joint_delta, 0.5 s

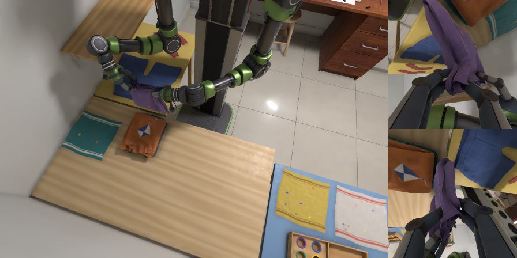R joints 36 -8 125 46 -111 149, 333 -290 266, -27 37 -89, -90 -43 10, 1, tips 0 -12 145, 12 8 147, -12 6 147. L joints -35 -10 111 58 -49 169, 320 -165 266, -32 -72 -61, 74 -60 32, 2, tips 0 12 146, 12 -8 148, -12 -5 148. Torso joints 726. Base. Camera 780 198 1081, -38 -14 -91, -37 93 1

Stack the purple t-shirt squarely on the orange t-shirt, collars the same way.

R453549419475501517499t500511496i500490495m500489495 L527542443502459500498t500486495i500511495m500512495 B500500500
